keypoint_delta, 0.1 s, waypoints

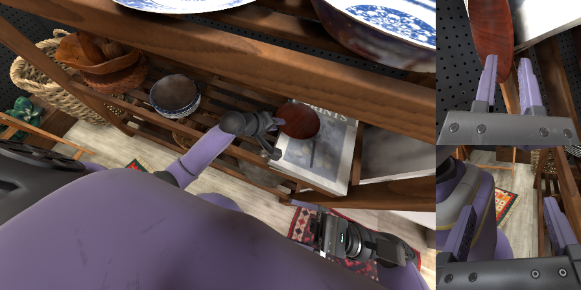R 159 349 -37, -96 7 28, 26 -16 95, 68. L 182 394 225, 83 48 27, -46 87 -15, 21. Camera 966, 0 93 37, 100 0 0

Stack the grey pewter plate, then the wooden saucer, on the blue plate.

R499500500501500500501499500 L506500500500499504500499504
